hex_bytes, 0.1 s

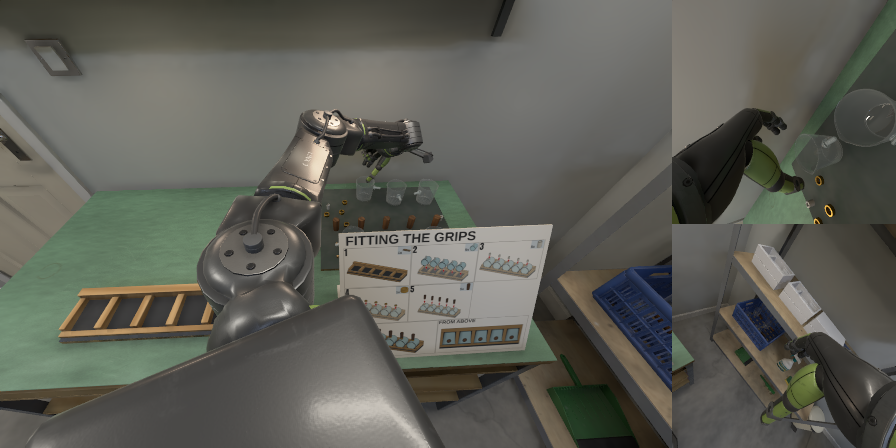R 518 110 -59, 0 100 0, 91 0 41, 96, tips 15 -12 123, 21 106 124, 4 106 125, -13 107 122, -28 104 102. L 110 487 722, -50 87 1, -3 -1 -100, 80, tips 15 1 124, 24 -95 125, 6 -94 125, -10 -40 67, -21 -39 60. Base. Head 66 46. Camera 615, 0 72 69, 100 0 0

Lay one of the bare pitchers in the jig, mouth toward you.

8008008008008008000008008008008008008008008008008008008008008008008187FE8368008008002BA800800800800800800800800800800800800800800800800800800800800
